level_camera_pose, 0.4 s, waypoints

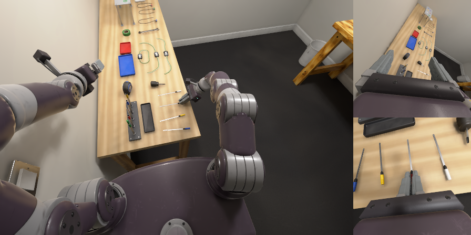R 31 808 564, -69 71 -14, -19 0 98, 8. L -305 411 409, -19 51 84, 88 -29 38, 94. Camera 827, 0 87 49, 100 0 0
R508702391431571486481500598008 L424603352481551584588471538094

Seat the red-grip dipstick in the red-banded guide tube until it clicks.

R508699391431571486481501598005
